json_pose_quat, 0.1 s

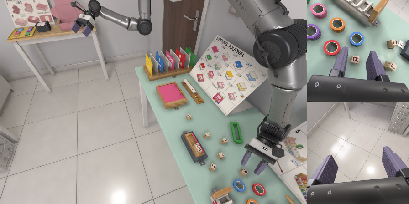R 446 -295 1081, 76 42 -50, 48 -88 -1, 94. L 65 728 844, 73 27 -62, 35 -94 0, 40. Base. Camera 487 732 1431, -32 -61 -73, -88 47 -1
{"right": {"position": [0.446, -0.295, 1.081], "rotation": [0.128, -0.840, -0.210, -0.484], "gripper": 0.094}, "left": {"position": [0.065, 0.728, 0.844], "rotation": [0.076, -0.886, -0.162, -0.428], "gripper": 0.040}, "base": [0.000, 0.000, 0.000]}

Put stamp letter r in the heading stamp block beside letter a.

{"right": {"position": [0.446, -0.296, 1.081]}, "left": {"position": [0.066, 0.728, 0.841], "rotation": [0.067, -0.889, -0.142, -0.430], "gripper": 0.034}}
